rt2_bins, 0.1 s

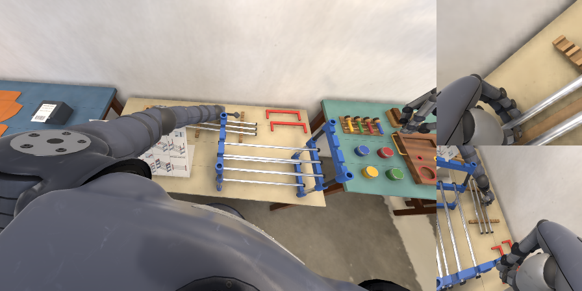R 468 -280 522, 0 1 -100, 43 90 1, 0, tips 13 41 124, 23 47 125, 6 51 124, -10 41 61, -21 40 55. L 641 257 29, 0 0 -100, -96 -29 0, 9, tips 15 -34 125, 24 -59 126, 7 -59 125, -10 -40 66, -22 -39 59. Base. Head 25 63. Camera 107 27 820, 41 19 -89, 42 -91 0

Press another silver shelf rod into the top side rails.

0 128 128 128 128 128 128 255 128 128 128 128 128 128 128 128 128 128 128 128 128 128 128 128 128 128 128 128 128 255 128 124 127 128 125 128 128 126 128 128 128 128 128 128 128 128 128 128 128 128
